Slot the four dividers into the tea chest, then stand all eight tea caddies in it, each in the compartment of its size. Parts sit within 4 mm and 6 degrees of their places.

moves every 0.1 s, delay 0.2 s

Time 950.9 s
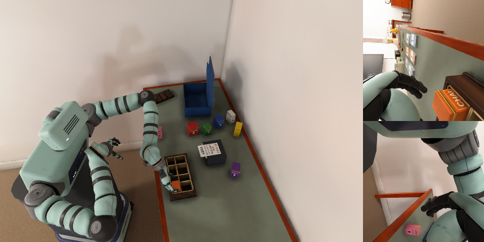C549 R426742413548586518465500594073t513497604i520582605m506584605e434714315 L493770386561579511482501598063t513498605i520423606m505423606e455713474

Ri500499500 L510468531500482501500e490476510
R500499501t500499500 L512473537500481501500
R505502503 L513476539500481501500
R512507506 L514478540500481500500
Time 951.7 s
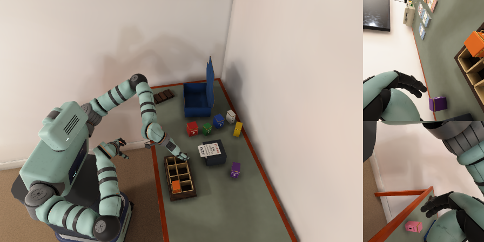C549 R435747417548586518465500594070t513498604i520581605m505581605e436719317 L503746416545581539433501574065t513499605i520422606m505422606e446696485

R540523517 L514480541500481500500
R540523518 L514480541500481500500e492491505
R540523518 L514479541500481500500e493492504
R540522517 L514480540500481500500
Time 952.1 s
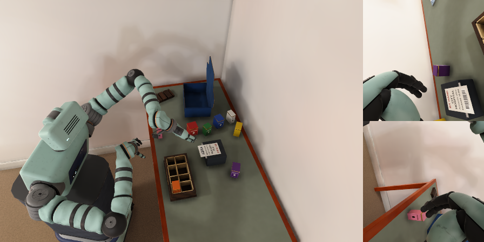C549 R453758425547586518465500594070t513498604i520581605m505581605e438730324 L509738435531582549415501552065t513499605i520422606m505422606e442693491

R539522517 L514481540500481500500
R535520515 L512482536500483500500
R526515511 L508486526500488500500
R516508507 L505490516501492500500
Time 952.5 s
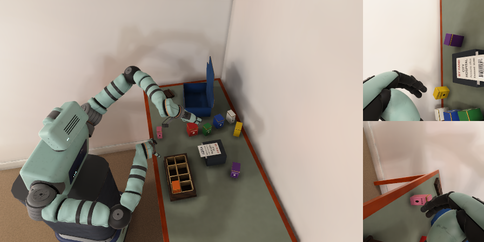C549 R470769433547586518465500593070t513498604i520581605m505581605e440738334 L515730453515582555403500526065t513499605i520422606m505422606e439691493

R507502503 L501494507
L499497501
hold
hold
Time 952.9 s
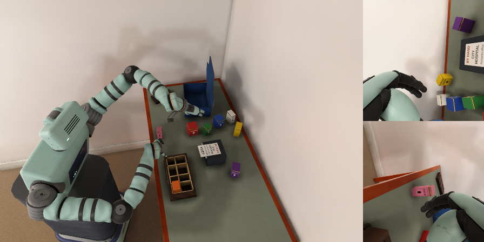C549 R477773436548586518465500594070t513498604i520581605m505581605e440742340 L517727460509582556401500516065t513499605i520422606m505422606e438690493

hold
hold
L498498498
L498498497
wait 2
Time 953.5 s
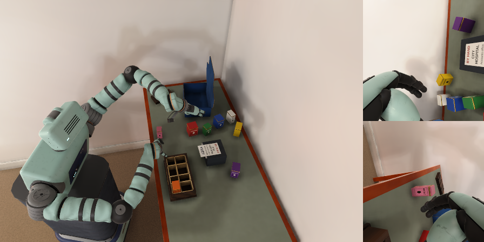C549 R477773436548586518465500594070t513498604i520581605m505581605e440742340 L517727460509582556401500516065t513499605i520422606m505422606e438690493

hold
B501503500
B506511500
R499499500 B512522500
B518533501
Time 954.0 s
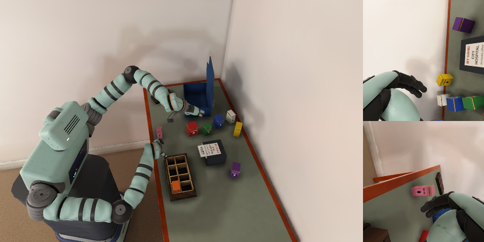C549 R477772436548586518465500594070t513498604i520581605m505581605e440742340 L517727460509582556401500516065t513499605i520422606m505422606e439690493

B523543501
B526549501
L499499502 B528553501
B528553501
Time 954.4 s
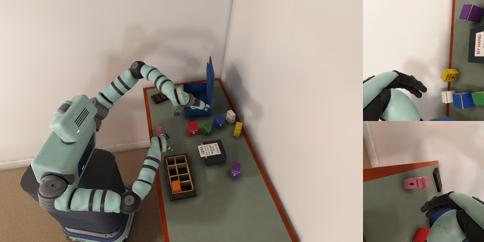C549 R486773448548586518465500594070t513498604i520581605m505581605e449742353 L527727472509582557401500516065t513499605i520422606m505422606e448690506

B527551501
B525546501
B521538500
B515529500
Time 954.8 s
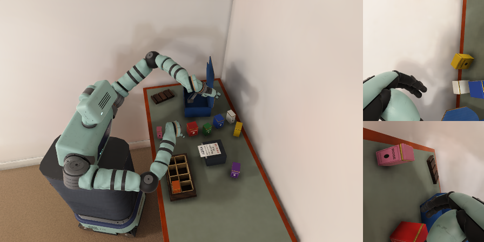C549 R502773471548586518464500593070t513498604i520581605m505581605e465742374 L543727495509582556401500515065t513499605i520422606m505422606e464690528

B509518500
B504507500
hold
hold
